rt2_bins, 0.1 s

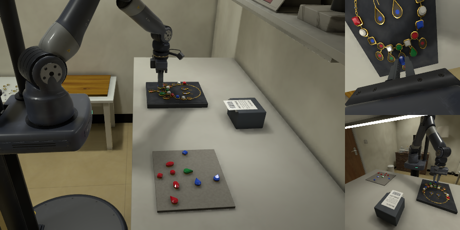R 451 298 886, 0 0 -100, -2 -100 0, 15. Base. Camera 335 -870 1428, 13 85 -51, 99 -12 4

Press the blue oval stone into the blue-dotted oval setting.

0 128 129 123 128 128 128 255 128 128 128
